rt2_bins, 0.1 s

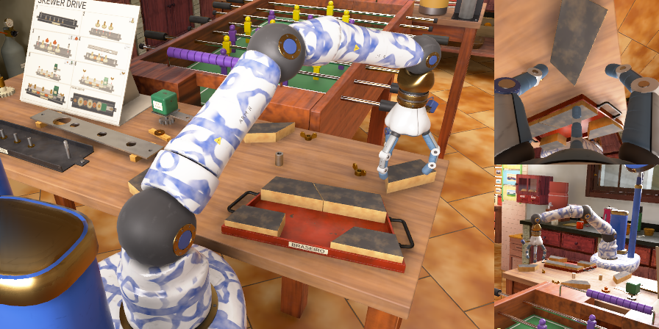R 556 -320 71, -2 0 -100, -87 -50 1, 97, tips 0 -56 147, 49 28 147, -49 28 147. Base. Camera -375 -302 627, 79 29 -54, 34 -94 -1

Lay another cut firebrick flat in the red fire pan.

0 137 121 126 129 127 138 81 128 128 128 128 128 128 128 128 128 128 128 128
